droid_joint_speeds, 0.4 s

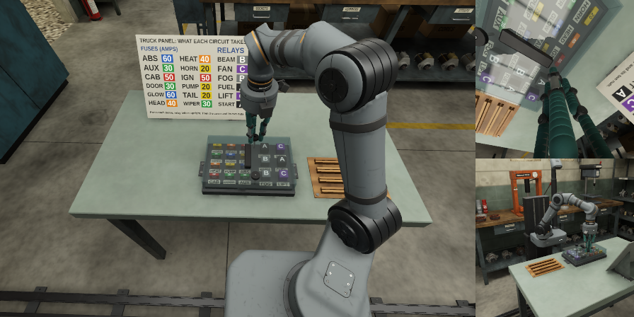R joints 31 -65 25 87 -23 81 -156, 512 129 94, 0 0 -100, 24 97 0, 24. Torso joints 622. Base. Head 2 54. Camera 13 171 646, 59 2 -81, 3 -100 0

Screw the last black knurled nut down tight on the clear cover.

[0.00, -0.02, 0.00, 0.04, 0.01, -0.06, 0.30, 0.88, 0.000, 0.000, 0.000, 0.000, 0.00, 0.00]
